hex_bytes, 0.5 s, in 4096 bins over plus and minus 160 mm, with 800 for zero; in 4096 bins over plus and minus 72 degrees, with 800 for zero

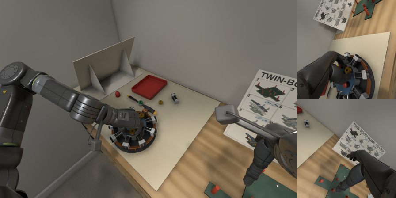R 221 324 131, 0 100 0, 67 0 74, 96, tips 15 -12 123, 21 106 124, 4 106 125, -13 107 122, -28 104 102. L -103 460 309, -5 97 23, -99 -1 -17, 17, tips 15 -30 124, 24 -62 125, 6 -63 125, -10 -40 61, -21 -40 55. Base. Camera 1398, -5 68 73, 100 8 0

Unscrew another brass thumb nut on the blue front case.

7F08068078008008000008008008008008008008008008008008008008008008008027F17F57397FC4B7CAF7ED88C81C80A7CB80F8047AC814802802811800800800800800800
